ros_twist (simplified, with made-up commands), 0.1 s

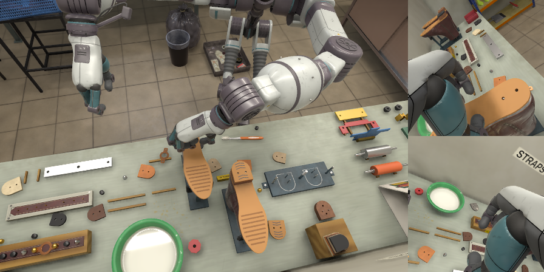R 854 -458 375, 0 0 -100, 100 5 0, 30, tips 24 24 133, 24 93 135, 9 54 92. L 889 -214 236, 1 0 -100, -32 95 0, 25, tips 24 -26 133, 25 -89 135, 8 -54 93. Base. Camera 1247 -159 909, -51 -3 -86, -12 99 3

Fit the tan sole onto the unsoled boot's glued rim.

right_twist: {linear: {x: 0.000, y: 0.000, z: 0.000}, angular: {x: 0.00, y: 0.00, z: 0.00}}
right_gripper: {position: 0.029}
right_thumb: {thumb_x: 0.000, thumb_y: 0.000, thumb_z: 0.000}
right_index: {index_x: 0.000, index_y: 0.000, index_z: 0.000}
right_middle: {middle_x: 0.000, middle_y: 0.000, middle_z: 0.000}
left_twist: {linear: {x: -0.039, y: -0.011, z: -0.001}, angular: {x: -0.02, y: 0.04, z: 0.00}}
left_gripper: {position: 0.021}
left_thumb: {thumb_x: 0.000, thumb_y: -0.021, thumb_z: 0.002}
left_index: {index_x: 0.002, index_y: 0.015, index_z: 0.001}
left_middle: {middle_x: 0.000, middle_y: 0.000, middle_z: 0.000}
cmd_vel: {linear: {x: 0.000, y: 0.000}, angular: {z: 0.00}}
